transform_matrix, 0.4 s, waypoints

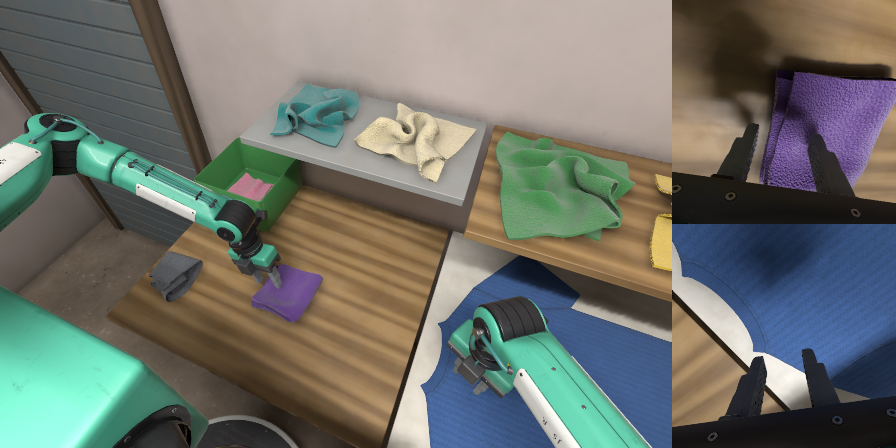R 415 -455 130, 0 -1 -100, -47 -88 1, 36. L 493 34 31, -1 -24 -97, 0 -97 24, 49. Base. Camera 119 -328 808, 60 27 -75, 41 -91 -1
right matrix: 0.883 -0.470 -0.001 0.415 -0.470 -0.883 -0.010 -0.455 0.004 0.010 -1.000 0.130; gripper: 0.036
left matrix: 1.000 -0.001 -0.006 0.493 -0.003 -0.972 -0.236 0.034 -0.006 0.236 -0.972 0.031; gripper: 0.049
base: 0.000 0.000 0.000

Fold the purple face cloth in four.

right matrix: 0.883 -0.470 -0.002 0.415 -0.470 -0.883 -0.011 -0.455 0.004 0.010 -1.000 0.130
left matrix: 1.000 -0.001 -0.006 0.493 -0.003 -0.972 -0.236 0.032 -0.006 0.236 -0.972 0.025
